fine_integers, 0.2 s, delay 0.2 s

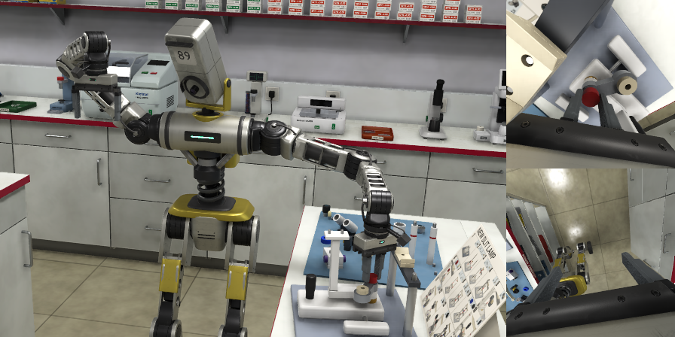R 300 -269 483, 0 0 -100, 0 -100 0, 110. L 436 542 129, -1 0 -100, 62 -78 0, 29. Base. Camera 1959 425 846, -95 -13 -28, -15 99 4
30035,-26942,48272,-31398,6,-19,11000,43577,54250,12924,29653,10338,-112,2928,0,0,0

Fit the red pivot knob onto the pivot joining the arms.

30076,-26887,48280,-31404,6,-12,11000,43715,54221,12724,31128,-3763,-88,1934,-23,2,0
